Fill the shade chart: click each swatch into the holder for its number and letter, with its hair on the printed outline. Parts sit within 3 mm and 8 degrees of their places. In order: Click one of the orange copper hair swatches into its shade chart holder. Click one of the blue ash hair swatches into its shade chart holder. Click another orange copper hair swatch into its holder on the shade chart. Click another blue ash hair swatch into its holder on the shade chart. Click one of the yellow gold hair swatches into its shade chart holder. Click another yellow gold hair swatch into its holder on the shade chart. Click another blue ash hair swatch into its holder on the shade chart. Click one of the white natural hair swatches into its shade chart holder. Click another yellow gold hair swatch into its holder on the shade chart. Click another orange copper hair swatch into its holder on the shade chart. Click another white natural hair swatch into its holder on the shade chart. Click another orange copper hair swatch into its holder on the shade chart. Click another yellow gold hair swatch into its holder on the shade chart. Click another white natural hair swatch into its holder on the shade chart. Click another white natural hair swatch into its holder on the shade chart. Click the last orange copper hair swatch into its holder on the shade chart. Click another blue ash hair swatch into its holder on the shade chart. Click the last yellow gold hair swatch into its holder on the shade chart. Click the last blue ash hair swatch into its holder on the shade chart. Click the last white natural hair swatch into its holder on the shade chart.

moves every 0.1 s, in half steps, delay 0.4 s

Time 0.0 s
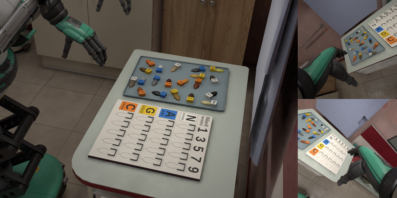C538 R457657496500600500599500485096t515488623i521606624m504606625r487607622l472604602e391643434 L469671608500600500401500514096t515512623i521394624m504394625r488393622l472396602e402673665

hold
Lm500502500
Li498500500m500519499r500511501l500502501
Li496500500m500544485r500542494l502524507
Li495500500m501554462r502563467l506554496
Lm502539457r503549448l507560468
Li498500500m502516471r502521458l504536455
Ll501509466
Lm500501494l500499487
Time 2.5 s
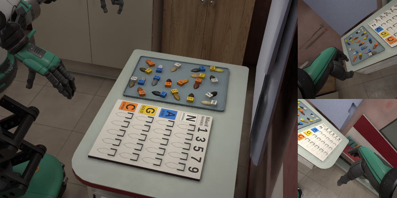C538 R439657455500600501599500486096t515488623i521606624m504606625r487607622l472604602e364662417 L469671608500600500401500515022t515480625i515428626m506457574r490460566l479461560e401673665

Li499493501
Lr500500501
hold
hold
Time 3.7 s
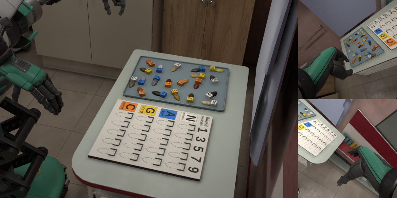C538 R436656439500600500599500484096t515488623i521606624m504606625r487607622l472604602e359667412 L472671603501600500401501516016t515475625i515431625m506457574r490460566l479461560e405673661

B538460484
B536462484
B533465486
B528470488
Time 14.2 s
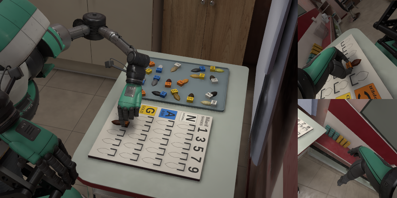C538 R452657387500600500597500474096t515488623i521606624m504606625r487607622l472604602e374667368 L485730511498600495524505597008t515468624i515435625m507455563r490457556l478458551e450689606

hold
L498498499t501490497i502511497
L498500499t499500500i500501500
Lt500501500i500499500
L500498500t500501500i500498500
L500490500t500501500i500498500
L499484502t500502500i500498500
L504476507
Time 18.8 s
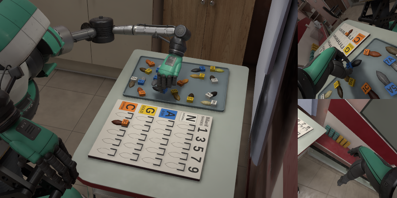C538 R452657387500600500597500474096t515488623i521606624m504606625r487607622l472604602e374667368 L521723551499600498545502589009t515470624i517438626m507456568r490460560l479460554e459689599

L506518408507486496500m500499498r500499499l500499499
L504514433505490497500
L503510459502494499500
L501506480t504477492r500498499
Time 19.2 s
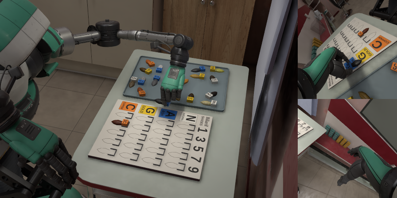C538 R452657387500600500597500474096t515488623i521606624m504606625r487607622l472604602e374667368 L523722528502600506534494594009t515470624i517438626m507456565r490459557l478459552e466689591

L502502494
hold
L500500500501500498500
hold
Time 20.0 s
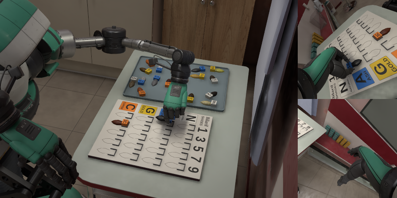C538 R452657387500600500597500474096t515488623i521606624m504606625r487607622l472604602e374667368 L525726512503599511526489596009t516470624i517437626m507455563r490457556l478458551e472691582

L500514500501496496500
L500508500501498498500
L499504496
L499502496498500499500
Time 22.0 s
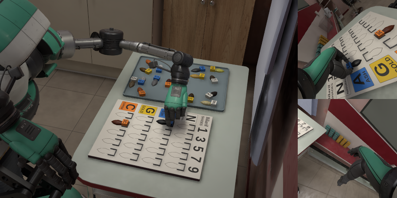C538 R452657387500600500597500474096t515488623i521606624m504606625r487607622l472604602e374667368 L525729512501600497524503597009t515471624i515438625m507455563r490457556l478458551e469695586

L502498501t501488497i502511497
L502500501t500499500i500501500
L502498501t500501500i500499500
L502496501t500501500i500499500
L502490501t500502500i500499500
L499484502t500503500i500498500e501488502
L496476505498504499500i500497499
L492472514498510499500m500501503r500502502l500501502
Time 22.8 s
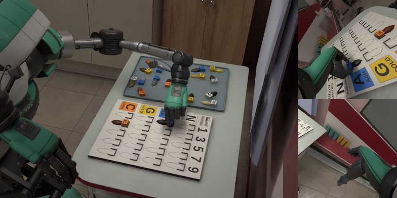C538 R452657387500600500597500474096t515488623i521606624m504606625r487607622l472604602e374667368 L526729512501600496523503597012t515473625i515436626m507455563r490457556l478458551e469695586

L478474534499524502500i500498500m500501507r500501504l501502503
L466480555499540502500m500502507r500503504l501502506
L455490575499556502500i500499500m499500506r500501505l500501504
L447496589501566502500m500500502l500500502
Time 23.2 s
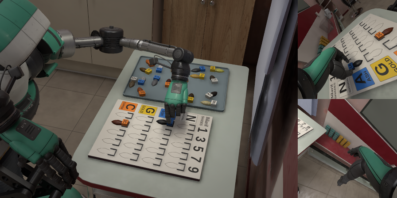C538 R452657387500600500597500474096t515488623i521606624m504606625r487607622l472604602e374667368 L525725513502600496525504597016t515475625i515433625m507455563r490457556l478458551e469693586

L443500594501570502500m500500502r500500504l500500502
L443502594501570502500m500500502r500500502e481490526
L447506589501566502500r500500502e480486528
L451508580501562502500m500499502r500500502l501500501e479468530
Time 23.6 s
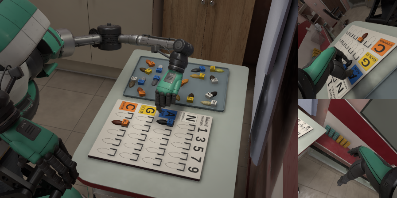C538 R452657387500600500597500474096t515488623i521606624m504606625r487607622l472604602e374667368 L518722525500600496554504584017t515476625i515431625m506457571r490460562l478460557e467691589

L461512566503550503500e482456526
L470510550501538502500l500500501e484454522
L481508532501524502500e491472512
L489504518501512502500e494486507
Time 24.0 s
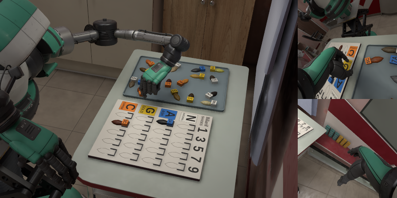C538 R452657387500600500597500474096t515488623i521606624m504606625r487607622l472604602e374667368 L506723544497600497587504549017t515476625i515431625m506457573r490459565l478460558e462689595

L496502507502506501500e498492501
L499502502500502500500
hold
L498500499
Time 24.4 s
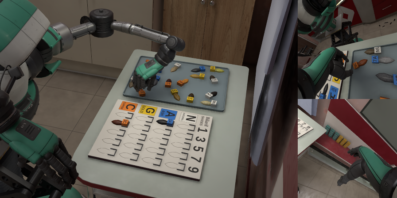C538 R452657387500600500597500474096t515488623i521606624m504606625r487607622l472604602e374667368 L501725554495600499596505526017t515476625i515431625m507456574r490460566l478461559e459681600

hold
hold
hold
L497512510
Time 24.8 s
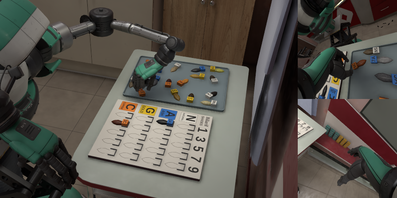C538 R452657387500600500597500474096t515488623i521606624m504606625r487607622l472604602e373667368 L501725554495600499597505525017t515476625i515431625m507456574r490460566l478461559e459681600

L495522519
L495526517
L497522510t500497500i499501500
L499516504t500494500i499504500
L500510500i500504500
Lt500495500i500504500
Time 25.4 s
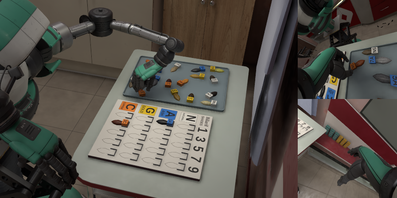C538 R452657387500600500597500474096t515488623i521606624m504606625r487607622l472604602e373667368 L500728556495600499597505526017t515476625i515431625m507456574r490460566l478461559e457681601

Lt500500499i501500500
Lt501492498i502508498m500500499r500500499l501500499
L500498500t502484495i503516495m500500497r500500497l501500497
L500488500t502478492i503522492
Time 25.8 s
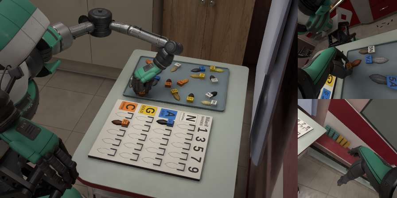C538 R452657387500600500597500474096t515488623i521606624m504606625r487607622l472604602e373667368 L500731557495600499597505526011t515471625i515433625m507456574r490460566l478461559e457682602

L498478499m500500497r500500497l500500497
L496466493501496498500t502479493m500500497r500500497
L493458481501490498500m500500497l500499498
L486462453501476496500m500500497r499500497l501499498
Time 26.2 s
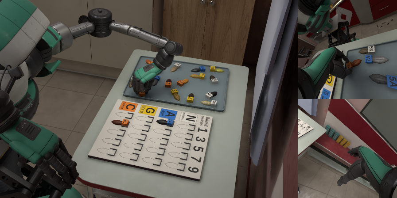C538 R452657387500600500597500474096t515488623i521606624m504606625r487607622l472604602e373667368 L500732557495600499597505526009t515469624i516435625m507456573r490460565l479461558e457682602

L475472423504460495500
L466484395504446493500m500500497r500499497l500499498
L461492377504438493500e497492503
L457498368504432493500m500500497r500499498l500500498e499492502
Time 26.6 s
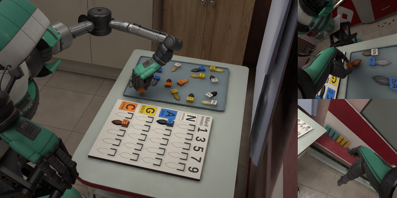C538 R452657387500600500597500474096t515488623i521606624m504606625r487607622l472604602e373667368 L499725555496600499596504529008t515469624i515436625m507456569r491460561l479460555e456681602

L457502368506432493500e508496494
L460508373506434493500e519498482
L461512384504440495500m500499499r500499499l500499499e525498476
L468518404503452497500e528500472
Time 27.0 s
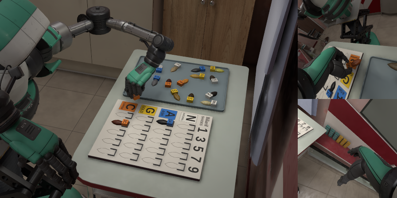C538 R452657387500600500597500474096t515488623i521606624m504606625r487607622l472604602e373667368 L493721535501600502580498560008t515469624i515436625m507456565r490459558l479459552e456680603

L478516430503464497500
L487512457501478498500
L493506479499488498500
L496502493
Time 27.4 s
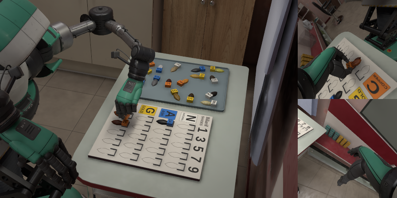C538 R452657387500600500597500474096t515488623i521606624m504606625r487607622l472604602e374667368 L485723510503600509544491589008t515469624i515436625m507456563r490458557l478459551e460679599

hold
hold
hold
hold
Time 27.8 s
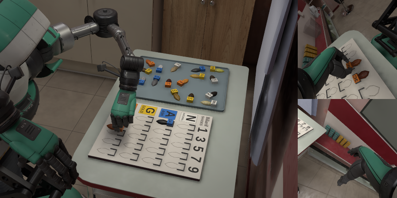C538 R452657387500600500597500474096t515488623i521606624m504606625r487607622l472604602e374667368 L481726500503599511527488596008t515469624i515436625m507455563r490458556l478458551e463679595

L501510502500496500500
L501518502499494502500
L499518502499494502500
L500510500500498500500
L499504496
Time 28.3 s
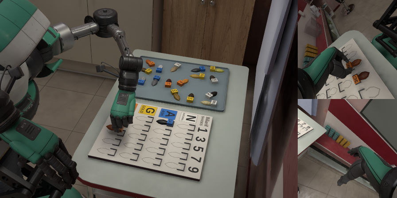C538 R452657387500600500597500474096t515488623i521606624m504606625r487607622l472604602e374667368 L481726499503599511526489596008t515469624i515436625m507455563r490458556l478458551e463679596

L498502493
L501502498491500502500
L503504505480500505500
L502508507478500506500
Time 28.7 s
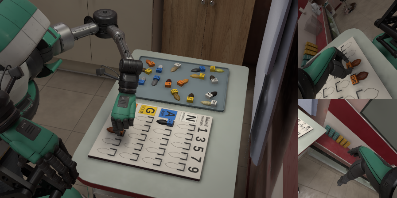C538 R452657387500600500597500474096t515488623i521606624m504606625r487607622l472604602e374667368 L482729499502599511523489597008t515469624i515436625m507455563r490458556l478458551e463680596

L502510507482500505500
L501514504
L501520502498500501500
L499522502
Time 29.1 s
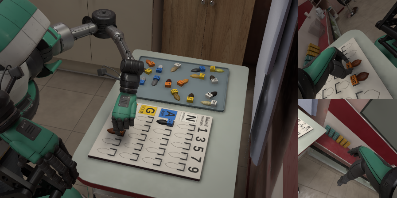C538 R452657387500600500597500474096t515488623i521606624m504606625r487607622l472604602e374667368 L482730499500600502523498597009t515469624i515436625m507455563r490458556l478458551e461681598

L499520502
L499510502
L499500502
L500496500
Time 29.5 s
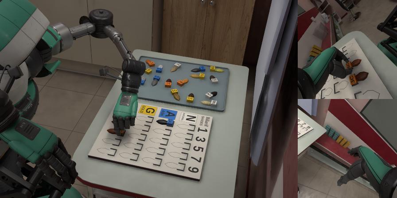C538 R452657387500600500597500474096t515488623i521606624m504606625r487607622l472604602e374667368 L482730499499600496523505597009t515469624i515436624m507455563r490458556l478458551e458683601

L500494500
hold
hold
hold
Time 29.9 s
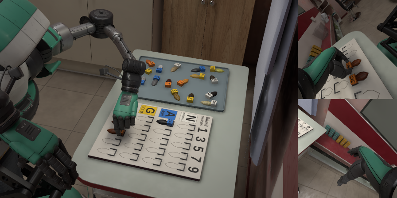C538 R452657387500600500597500474096t515488623i521606624m504606625r487607622l472604602e374667368 L482730500498600496523504597009t515469624i515436625m507455563r490458556l478458551e458683601

L499498502t502484495i503515496
L499500502t501494499i501505499
L500498500t500501500i499500500
L500496500t500502500i499499500
L500490500t500502500i500499500
L499482502t500502500i500498500
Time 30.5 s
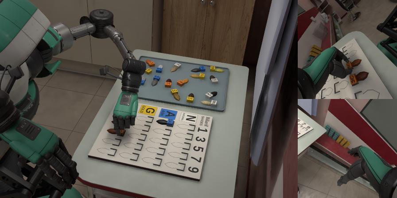C538 R452657387500600500597500474096t515488623i521606624m504606625r487607622l472604602e374667368 L482730500498600496523504597009t515469624i516435625m507455563r490458556l478458551e458683601

L502474507500496500500
L505470518500492500500t500503500m500501505r500502503l500501501
L516474542500480500500m500502507r500502506l501502505
L527480568500468500500t500502500m500502507r500500505l500502504
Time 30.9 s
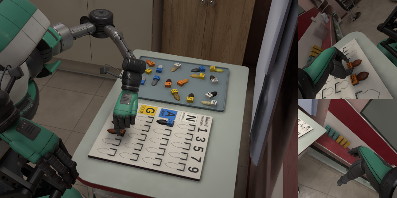C538 R452657387500600500597500474096t515488623i521606624m504606625r487607622l472604602e374667368 L482728500498600496523504597012t515472624i515433625m507455563r490458556l478458551e458683601

L537488593500456500500m500500502r500500503l500501506
L541496609500450500500m499500502r500500502l500501504
L543498615500446500500m499500502r500500502l501500504
L543500615502446501500r500500502
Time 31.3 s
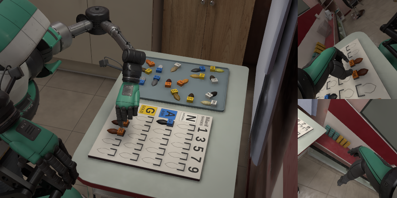C538 R452657387500600500597500474096t515488623i521606624m504606625r487607622l472604602e374667368 L485723506499600496513504599015t515474624i515432625m507457568r490460560l479460554e454681604

L544500613502446501500m500500502r500500502
L546500614502446499500m500500502e426496521
L543500615502444499500m500499502r500500502e434500513
L545500616502444499500
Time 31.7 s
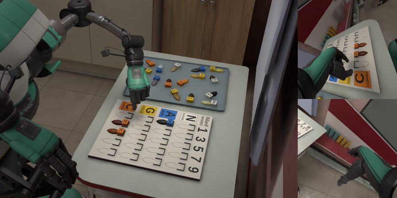C538 R452657387500600500597500474096t515488623i521606624m504606625r487607622l472604602e374667368 L493722528500600495476505597016t515475624i515431625m506458571r490459564l479461559e436678615

L544500613502446501500m500499501
L544502613502446501500m500499501
L541506607502448499500
L538510597502452499500
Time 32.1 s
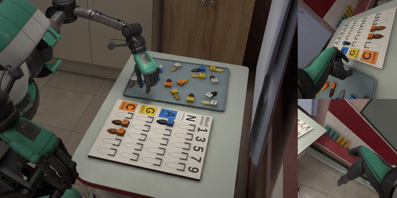C538 R452657387500600500597500474096t515488623i521606624m504606625r487607622l472604602e374667368 L503722552502600496440505580016t515475624i515431625m506457573r491459566l479460560e420677619

L530510579501462498500
L524510558501472498500e496506501
L513508535502484499500e500506500
L506502516502492501500
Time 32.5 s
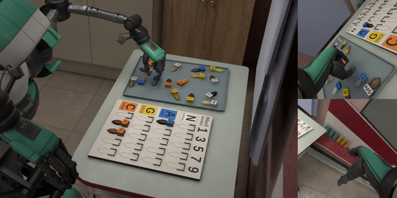C538 R452657387500600500597500474096t515488623i521606624m504606625r487607622l472604602e374667368 L512723575503600497414504551016t515475624i515431625m506457574r491459566l479460560e412675620

L503502505
hold
hold
L498500499
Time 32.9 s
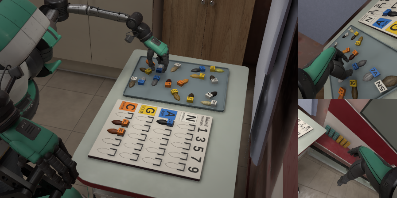C538 R452657387500600500597500474096t515488623i521606624m504606625r487607622l472604602e373667368 L516725586504600498407505535016t515475624i515431625m506456574r491459566l479460560e411675620

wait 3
L492512490
L487524480499500498500
L489528480
L494526490t500497500i500503500
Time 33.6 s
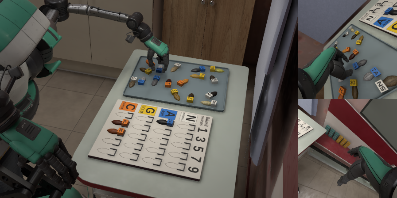C538 R452657387500600500597500474096t515488623i521606624m504606625r487607622l472604602e374667368 L516725586504600498406504534016t515475624i515431625m506456574r491459566l479460560e412675620

L499518496t500495500i500505500
L501512498i500505500
L500504500t500496500i500505500
Lt501496499i501504499
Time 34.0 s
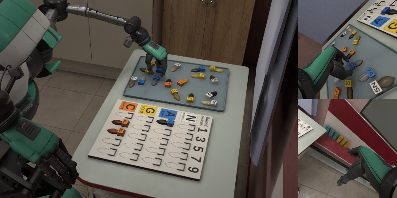C538 R452657387500600500597500474096t515488623i521606624m504606625r487607622l472604602e374667368 L515729584505600498406505534016t515475624i515431625m506456574r491459566l479460560e410675620

Lt501488496i502512496m500500498r499500497l500500498
L500498500t502480493i503520492m500500497
L500488500t502478492i503521492m500500497r500500497l500500497
L501476498m500500497r500500497
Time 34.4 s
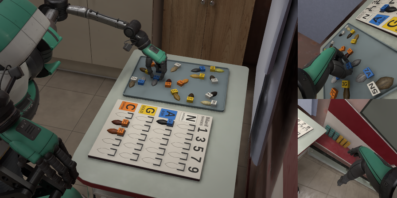C538 R452657387500600500597500474096t515488623i521606624m504606625r487607622l472604602e374667368 L515732583505600498406505534011t515472625i515435626m506456574r491459566l479460560e411675620

L500464492500504500500m500500497l501499498
L501458482499508502500m500500497r500500497l501499498
L502462455501520502500m500500497l500499498
L505472429501532502500m500500497r500499497l500500498
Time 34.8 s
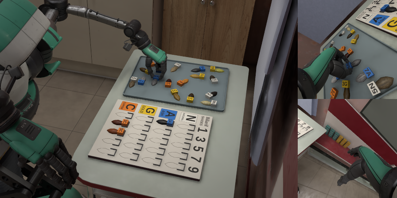C538 R452657387500600500597500474096t515488623i521606624m504606625r487607622l472604602e374667368 L514731583505600498406505534009t515470624i515437625m506456572r490460563l479460557e411675620

L506484400503544505500
L507494384502552507500m500500497r500499497l500499498
L507500375503556505500
L507502375503556505500
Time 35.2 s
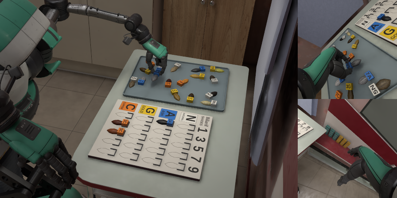C538 R452657387500600500597500474096t515488623i521606624m504606625r487607622l472604602e374667368 L514723579504600498409504541009t515470624i515437625m506456568r490460560l479459555e413675620

L505500375503556503500m500499498r500499499l500500499
L506500373503556503500e602510451
L506500373503556503500e604506439
L505498375506556502500
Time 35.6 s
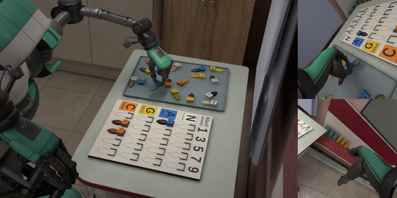C538 R452657387500600500597500474096t515488623i521606624m504606625r487607622l472604602e374667368 L516721556500600500429500571009t515470624i515437625m507456564r490458557l478458552e428677617

L503502374506556502500
L503504374504556501500
L503510381504552499500
L502514393504548499500e564502401
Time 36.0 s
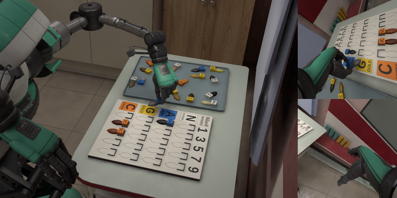C538 R452657387500600500597500474096t515488623i521606624m504606625r487607622l472604602e374667368 L517721530498600504464496593009t515470624i515437625m507455562r490458556l478458551e450679607

L501516413502538499500
L501514436501528498500
L499512465501518498500
L500504484
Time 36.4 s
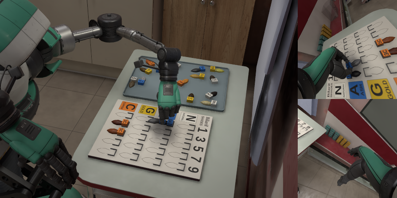C538 R452657387500600500597500474096t515488623i521606624m504606625r487607622l472604602e374667368 L518723504500600509503491600009t515470624i515437625m507455562r490458556l478458551e470682587

L502500494500502500500
hold
hold
hold
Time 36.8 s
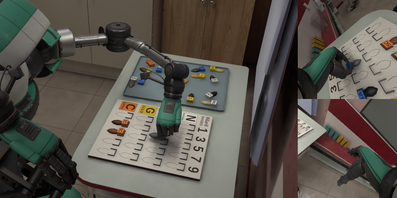C538 R452657387500600500597500474096t515488623i521606624m504606625r487607622l472604602e374667368 L518726490502599511525489596009t515470624i515437625m507455562r490458556l478458551e477682573

hold
L499508502
L499514504
L499514502
L500510500
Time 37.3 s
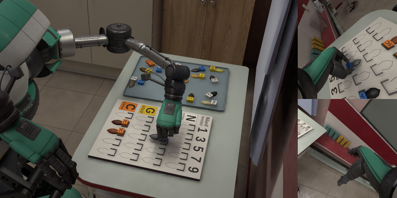C538 R452657387500600500597500474096t515488623i521606624m504606625r487607622l472604602e374667368 L519726489503599511526489596009t515470624i515437625m507455562r490458556l478458551e477682572

L499506496
L497502495
L499500498491500502500
L499502502482500505500
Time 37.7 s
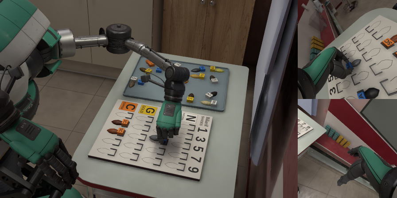C538 R452657387500600500597500474096t515488623i521606624m504606625r487607622l472604602e374667368 L519728489503599511526489596009t515470624i515437625m507455562r490458556l478458551e477683573

L501506504478500506500
L503508505482500505500
L501514504489500503500
L501520502
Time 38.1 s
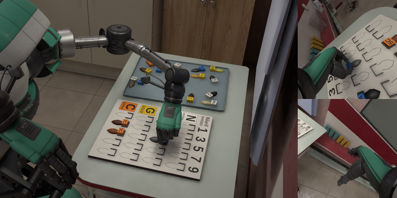C538 R452657387500600500597500474096t515488623i521606624m504606625r487607622l472604602e374667368 L519729489502600509526491596009t514470624i515437625m507455562r490458556l478458551e477684573

L500522500
hold
L500512500502502501500
L499500502
